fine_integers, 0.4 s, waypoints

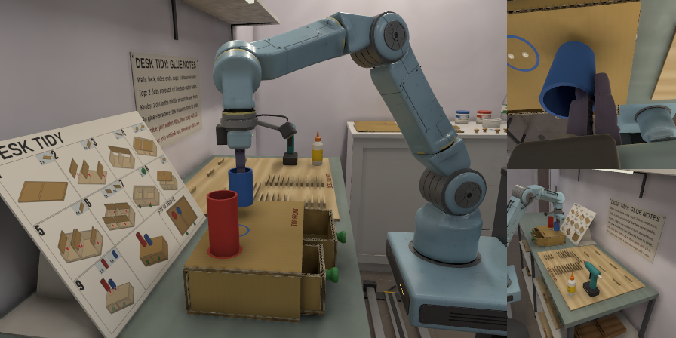R 529 265 1016, 0 0 -100, 17 -99 0, 3. Base. Camera 378 915 1205, 18 -95 -26, -98 -18 -3
52932,26456,101603,-31272,-2638,-18,332,0,0,0

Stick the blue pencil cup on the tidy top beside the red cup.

52331,33722,101995,-31429,-187,6,0,-5,-9,1
